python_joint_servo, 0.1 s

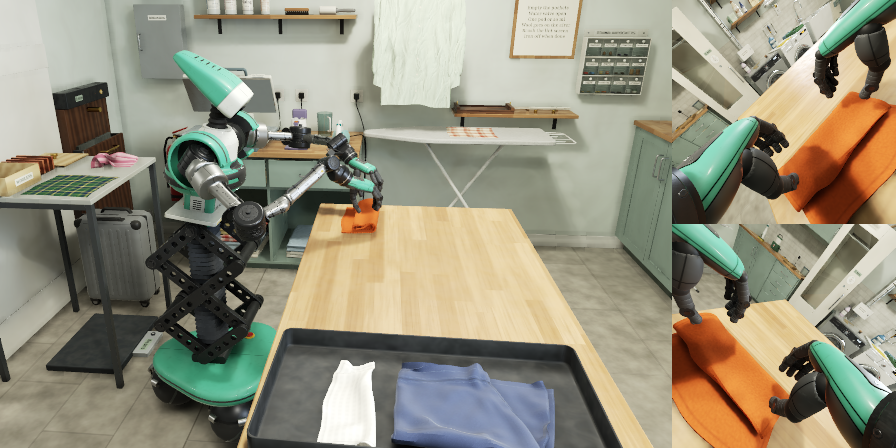R joints 62 37 -47 105 43 -71 32, 596 -82 226, 16 12 -98, 92 33 19, 40, tips 15 19 124, 21 75 125, 4 75 125, -13 75 122, -27 77 109. L joints 84 46 -73 107 51 -60 47, 589 76 226, 16 -13 -98, -93 32 -20, 40, tips 15 -19 124, 21 -75 125, 4 -74 125, -12 -75 122, -28 -77 109. Torso joints 219. Base. Camera 717 -1901 879, -12 92 -37, 99 12 0
right.servo_j([1.091, 0.640, -0.812, 1.837, 0.756, -1.242, 0.557])
right.gripper.move(0.040)
right.move_thumb(0.015, 0.019, 0.124)
right.move_index(0.021, 0.075, 0.125)
right.move_middle(0.004, 0.075, 0.125)
right.move_ring(-0.013, 0.075, 0.122)
right.move_little(-0.027, 0.077, 0.109)
left.servo_j([1.462, 0.802, -1.282, 1.867, 0.890, -1.041, 0.822])
left.gripper.move(0.040)
left.move_thumb(0.015, -0.019, 0.124)
left.move_index(0.021, -0.075, 0.125)
left.move_middle(0.004, -0.074, 0.125)
left.move_ring(-0.012, -0.075, 0.122)
left.move_little(-0.028, -0.077, 0.109)
torso.move(0.219)
base.move(0.000, 0.000, 0.000)

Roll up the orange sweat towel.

right.servo_j([1.170, 0.569, -0.821, 1.693, 0.859, -1.331, 0.489])
left.servo_j([1.506, 0.724, -1.276, 1.722, 1.055, -1.115, 0.705])
